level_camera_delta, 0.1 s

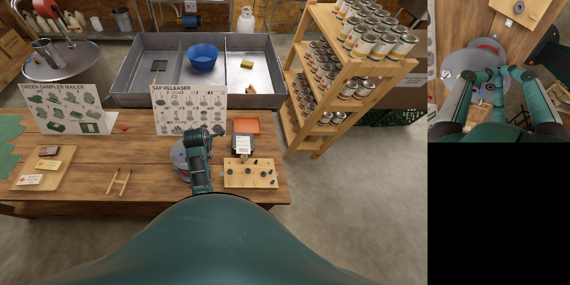R -49 688 375, 0 100 0, -11 0 -99, 6, tips 0 -10 152, 10 6 153, -10 6 153. Base. Head 1 57. Camera 900, 0 84 54, 100 0 0

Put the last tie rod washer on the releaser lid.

R500502501500500500498t500515491i478488485m521488485 B500500500
